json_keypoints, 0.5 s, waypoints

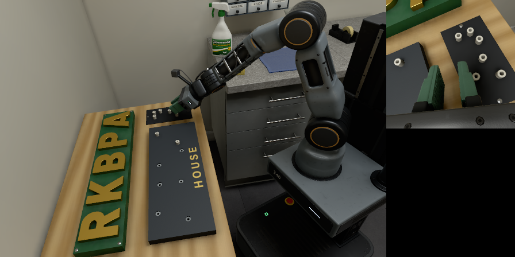R 391 -408 929, 66 -45 -60, -57 -82 0, 23. Base. Camera 654 380 1523, -29 -70 -65, -89 45 -9
{"arm": {"points": [312.4, -353.4, 1001.4, 403.3, -390.0, 928.9, 379.2, -425.2, 928.9]}, "base": [0.0, 0.0, 0.000]}

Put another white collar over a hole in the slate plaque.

{"arm": {"points": [298.5, -385.2, 975.2, 386.7, -428.6, 903.1, 360.0, -461.9, 903.1]}}
